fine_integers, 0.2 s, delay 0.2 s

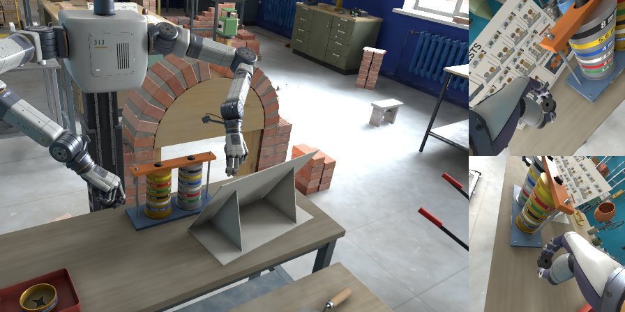R 541 -150 99, 1 0 -100, 53 85 0, 26, tips 15 25 124, 24 66 125, 6 66 126, -10 42 56, -22 42 51. L 524 302 101, 0 0 -100, -95 30 0, 26, tips 15 -26 124, 24 -67 125, 6 -67 125, -10 -43 56, -22 -42 51. Base. Camera 1555 -395 856, -72 50 -49, 52 85 10
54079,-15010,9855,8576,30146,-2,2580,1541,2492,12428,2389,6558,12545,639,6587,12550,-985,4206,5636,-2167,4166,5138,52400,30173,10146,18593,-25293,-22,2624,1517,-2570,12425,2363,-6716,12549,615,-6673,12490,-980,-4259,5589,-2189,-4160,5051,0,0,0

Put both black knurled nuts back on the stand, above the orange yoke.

53917,-14991,16597,353,31419,-74,1101,1700,4265,11939,2250,5710,12320,615,5647,12220,-998,4193,5647,-2117,4121,5167,52453,30098,17456,23431,-20908,14,1163,1617,-3870,12076,2265,-5914,12351,617,-6169,12296,-1022,-4205,5637,-2156,-4161,5052,2,-6,-4
